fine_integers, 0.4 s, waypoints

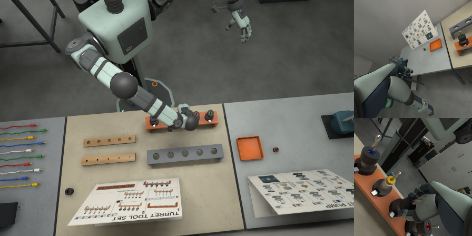R 479 -48 148, 0 0 -100, -82 57 0, 31, tips 13 18 104, 20 61 105, 5 61 106, -8 34 55. L 430 346 354, 0 0 -100, -100 0 0, 81, tips 13 10 103, 18 -89 104, 3 -89 105, -11 -90 102. Base. Camera 711 -310 1087, -24 24 -94, 71 71 0
47853,-4836,14770,14482,-27865,-10,3076,1266,1759,10442,1951,6129,10497,482,6061,10571,-831,3384,5534,42963,34597,35416,22198,-22199,-7,8060,1262,1028,10332,1774,-8899,10427,336,-8948,10526,-1055,-9013,10208,0,0,0

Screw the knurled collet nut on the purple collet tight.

47759,-4734,14732,7925,-30401,-80,2641,1307,2171,10403,1956,5902,10502,486,5672,10440,-833,3405,5461,42951,34585,35425,22195,-22195,4,8060,1262,1028,10332,1774,-8899,10427,336,-8948,10526,-1055,-9013,10209,11,19,2
